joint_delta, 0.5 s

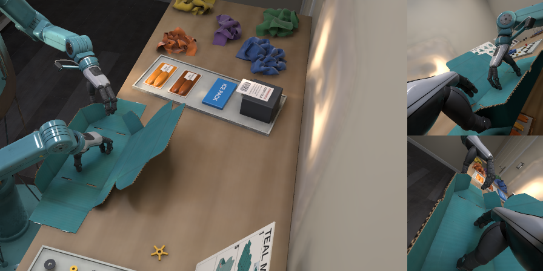R joints 30 10 -31 96 41 -80 -27, 452 -29 877, -4 2 -100, 44 90 0, 83, tips 15 0 125, 21 96 126, 3 101 124. L joints 1 35 -17 124 44 -42 3, 425 136 927, 25 -42 -87, -81 41 -42, 62, tips 15 -7 124, 21 -84 125, 4 -84 125. Torso joints 356. Base. Camera 905 -796 1883, -11 69 -72, 97 22 7

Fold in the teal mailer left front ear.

R501499494489495493502503t500497500i500501500m501497501 L539407449495394445533497t500496500i500499500m500500500 B500500500
